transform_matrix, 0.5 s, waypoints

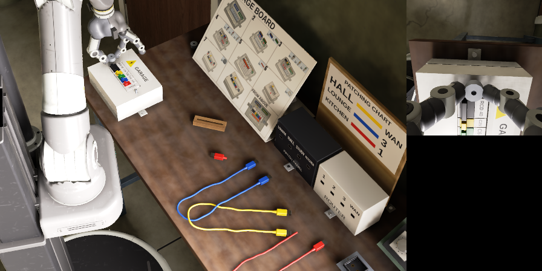R 200 531 96, 0 0 -100, 94 35 0, 19, tips 0 -23 175, 30 94 176, 0 19 177, -30 94 176. Camera 188 -936 1521, 13 60 -79, 98 -20 0
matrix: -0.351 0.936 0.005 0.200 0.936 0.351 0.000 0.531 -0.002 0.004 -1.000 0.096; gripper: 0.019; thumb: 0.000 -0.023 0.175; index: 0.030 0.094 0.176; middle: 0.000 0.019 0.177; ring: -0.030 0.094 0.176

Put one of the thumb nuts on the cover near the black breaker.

matrix: -0.351 0.936 0.005 0.199 0.936 0.351 0.002 0.531 0.000 0.005 -1.000 0.101; gripper: 0.026; thumb: 0.000 -0.027 0.176; middle: 0.000 0.024 0.177
